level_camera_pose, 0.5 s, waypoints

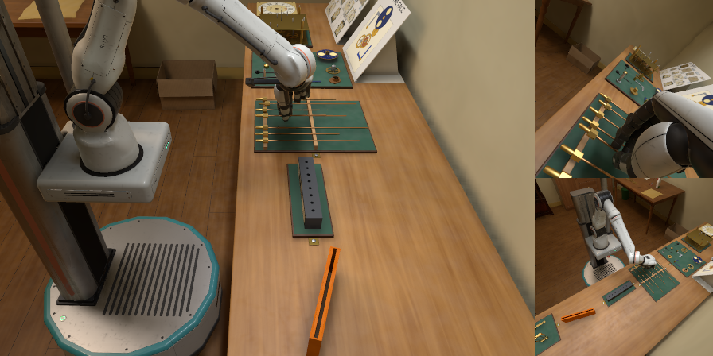R 65 689 1068, 5 99 11, 2 -11 99, 0, tips 21 57 176, 34 78 178, 9 77 178, -14 58 82, -31 58 74. Base. Camera 743, 1 67 74, 100 -1 0
R516672517505599511502489599000t500500500i500500500m500500500r500500500l500500500 B500500500

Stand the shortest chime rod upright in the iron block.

R518662507520597488522507597000t501512496i499494498m499493497r499502497l500501498
